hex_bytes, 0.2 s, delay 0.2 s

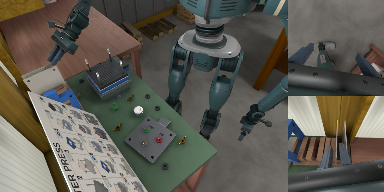R -428 490 648, -65 57 -50, -70 -19 69, 18. L 521 1037 582, 0 100 1, -61 1 -80, 110. Camera 1533, -5 75 65, 100 7 0

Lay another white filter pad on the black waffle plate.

83280F8437F97558F5D6D800800800800800800000
